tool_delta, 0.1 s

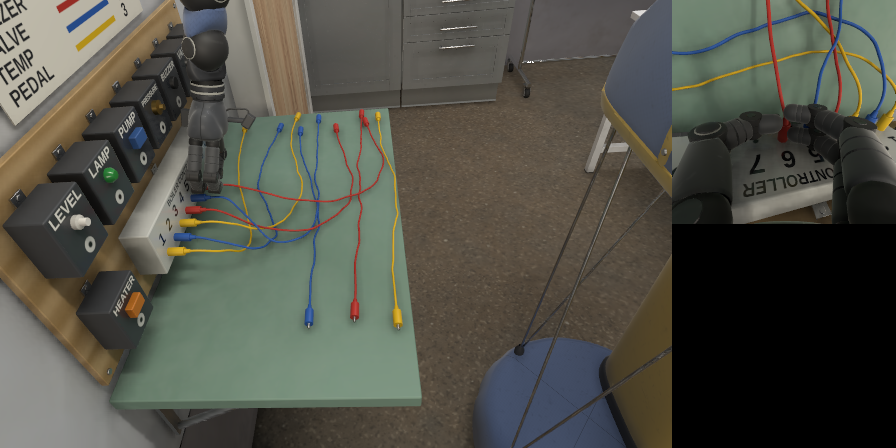R -299 515 696, -18 95 -24, 2 -25 -97, 2, tips 0 -13 159, 15 9 159, -15 15 161. Base. Camera 1410, -6 67 74, 100 9 0

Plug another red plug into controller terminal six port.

R496500500500500500498t500515489i500492494m500486492 B500500500
